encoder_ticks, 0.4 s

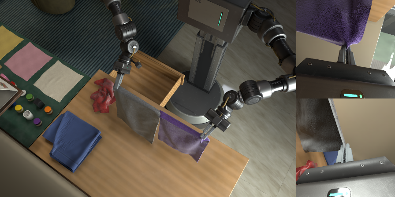R joints 111 33 -116 104 -36 -36 -125, 716 -181 1258, 85 17 -50, 51 1 86, 3. L joints 99 52 -99 103 -36 -29 -58, 715 303 1257, 85 -18 -50, 16 98 -9, 4. Torso joints 895. Base. Camera 1197 355 2482, -37 -27 -89, -54 84 -3
3313,2422,724,3229,1633,1635,627,3,3178,2644,924,3217,1638,1716,1390,4,895,0,0,2048

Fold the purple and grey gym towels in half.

3314,2424,723,3231,1632,1631,628,0,3180,2644,923,3218,1633,1711,1391,3,895,0,0,2048
